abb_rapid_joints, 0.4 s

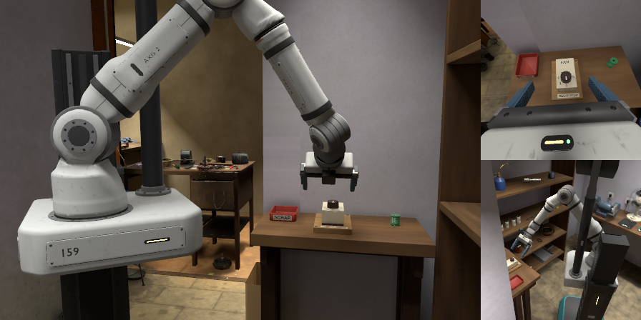R joints -74 39 109 78 46 44, 62 584 129, -62 42 -66, 57 82 -1, 110. Torso joints 513. Base. Camera 916 -10 323, -92 37 -12, 38 93 -1
MoveAbsJ [-74.1,38.8,109.2,78.1,46.5,44.5], vmax, fine, tool0;
g_MoveTo 110.0;
Set_torso [512.9];
Set_base [0.0,0.0,0.0];

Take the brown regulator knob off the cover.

MoveAbsJ [-75.4,40.4,106.4,78.7,46.0,45.8], vmax, fine, tool0;
